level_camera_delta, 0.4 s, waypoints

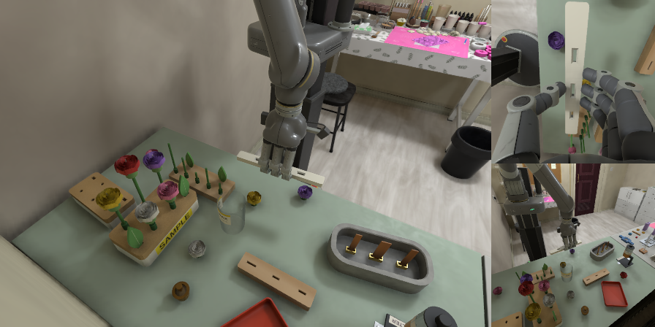R 97 519 524, 0 100 0, -44 0 -90, 25, tips 0 -25 176, 30 24 178, 0 24 178, -30 24 178. Camera 683, 0 70 71, 100 0 0

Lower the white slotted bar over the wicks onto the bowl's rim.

R613490405499492499485t500508498i500496499m500496499r500496499
